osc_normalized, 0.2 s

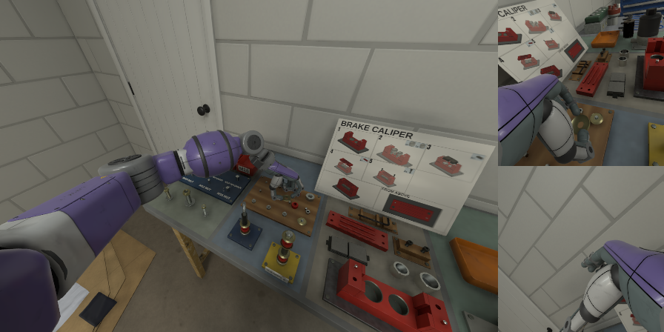R 459 -226 468, 37 92 -9, 91 -35 21, 96, tips 15 -12 123, 21 106 124, 4 106 125, -13 107 122. L 514 28 99, -30 -20 -93, -50 87 -3, 14, tips 17 -25 107, 17 -66 108, 6 -43 69, -10 -42 61. Base. Camera 142 28 522, 73 26 -63, 33 -94 0

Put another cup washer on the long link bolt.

[0.000, 0.000, 0.000, 0.000, 0.000, 0.000, -1.00, 0.000, 0.000, 0.000, 0.000, 0.000, 0.000, 0.000, 0.000, 0.000, 0.000, 0.000, 0.000, -0.034, 0.048, 0.287, 0.008, -0.017, 0.125, 1.00, 0.001, -0.013, -0.002, 0.000, 0.000, 0.000, 0.000, 0.000, 0.000, 0.000, 0.000, -0.006, 0.000, 0.000, 0.000]
